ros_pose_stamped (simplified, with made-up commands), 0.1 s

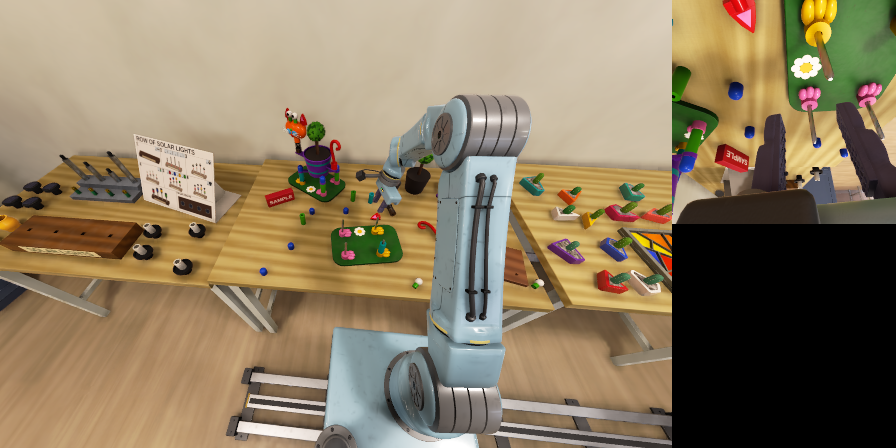R 579 104 142, -7 27 -96, -94 -33 -3, 37. Base. Camera 16 192 693, 63 6 -78, 10 -100 0
pose: {position: {x: 0.5794, y: 0.1043, z: 0.1415}, orientation: {x: -0.808, y: 0.572, z: 0.106, w: 0.091}}
gripper: {position: 0.0370}
base: {forward: 0.0000, left: 0.0000, turn_left: 0.000}

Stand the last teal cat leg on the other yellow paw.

pose: {position: {x: 0.6283, y: 0.1154, z: 0.1344}, orientation: {x: -0.831, y: 0.549, z: 0.066, w: 0.061}}
base: {forward: 0.0000, left: -0.0002, turn_left: 0.000}
